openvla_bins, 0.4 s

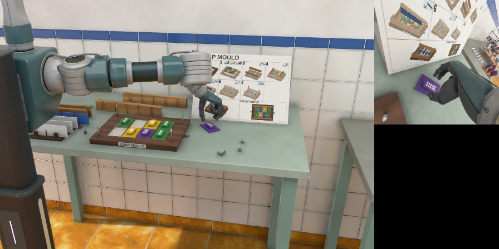R 95 -30 1555, 0 91 42, 90 -18 40, 43, tips 15 18 124, 23 76 126, 6 76 125, -10 40 66, -21 39 60. Base. Camera 669, -1 -91 -42

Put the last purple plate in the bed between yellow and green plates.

129 148 136 128 130 127 103 128 130 128 128 125 128 128 126 128 128 128 128 128 128 128 128 128 128
